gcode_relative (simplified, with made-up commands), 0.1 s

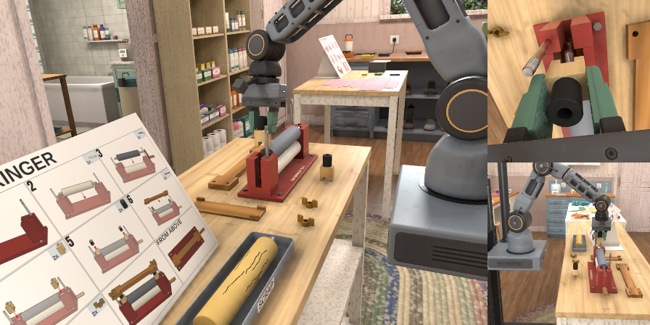R 489 -28 171, 0 21 -98, 100 -1 0, 32. Base. Camera 145 838 420, 40 -85 -34, -91 -40 -6

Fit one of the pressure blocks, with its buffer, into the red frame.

G91 G1 X-0.2 Y-0.1 Z-3.6 A0.0 B0.0 C0.0 S0.1
